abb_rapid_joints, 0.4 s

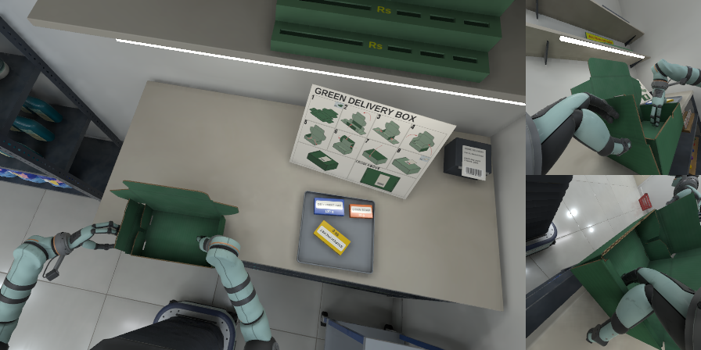R joints 34 20 -19 102 80 -116 -17, 481 -120 875, 27 -25 -93, 4 97 -25, 81, tips 13 -6 103, 18 90 104, 4 91 105. L joints 7 35 -1 114 112 -59 -6, 427 166 960, 7 -79 -61, -74 37 -56, 38, tips 13 -14 104, 18 -64 106, 4 -65 105. Torso joints 268. Base. Camera 384 -277 1861, 34 6 -94, 19 -98 1
T_ROB_R: MoveAbsJ [34.4,19.5,-18.7,102.3,80.1,-115.8,-17.5], vmax, fine, tool0;
T_ROB_R: g_MoveTo 80.6;
T_ROB_R: Set_thumb [13.4,-6.1,103.1];
T_ROB_R: Set_index [17.5,90.5,103.6];
T_ROB_R: Set_middle [3.8,90.6,105.0];
T_ROB_L: MoveAbsJ [6.6,34.7,-1.4,113.6,112.3,-58.5,-5.7], vmax, fine, tool0;
T_ROB_L: g_MoveTo 37.8;
T_ROB_L: Set_thumb [12.5,-14.1,104.3];
T_ROB_L: Set_index [18.2,-63.7,105.8];
T_ROB_L: Set_middle [3.5,-65.2,105.1];
Set_torso [268.0];
Set_base [0.0,0.0,0.0];

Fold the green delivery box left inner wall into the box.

T_ROB_R: MoveAbsJ [34.6,19.4,-19.4,101.5,79.4,-116.1,-17.5], vmax, fine, tool0;
T_ROB_R: Set_thumb [13.1,-5.6,103.2];
T_ROB_R: Set_index [19.5,94.5,100.6];
T_ROB_R: Set_middle [3.9,92.7,104.9];
T_ROB_L: MoveAbsJ [15.2,32.2,-6.5,111.7,107.1,-64.3,-20.4], vmax, fine, tool0;
T_ROB_L: g_MoveTo 39.2;
T_ROB_L: Set_thumb [12.6,-14.4,104.5];
T_ROB_L: Set_index [18.1,-66.3,105.7];
T_ROB_L: Set_middle [3.6,-64.6,105.2];
Set_base [0.1,0.0,0.0];
